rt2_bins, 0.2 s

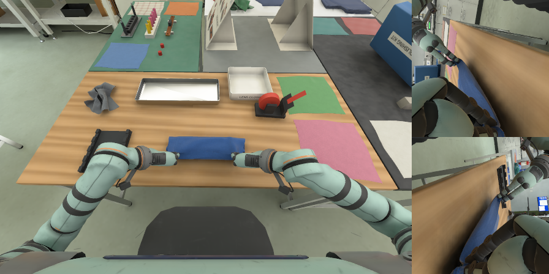R 342 -110 864, 56 6 -83, 0 100 6, 0, tips 13 33 105, 18 42 105, 3 38 105. L 347 113 862, 55 -5 -83, 6 100 -3, 0, tips 13 -31 105, 19 -41 105, 4 -36 104. Base. Head 0 52. Camera 132 0 1349, 51 0 -86, 0 -100 0

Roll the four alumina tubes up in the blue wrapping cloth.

0 124 128 125 128 126 128 254 128 128 128 128 128 128 128 128 128 124 128 125 128 126 128 255 128 128 128 128 128 128 128 128 128 128 128 128 128 128
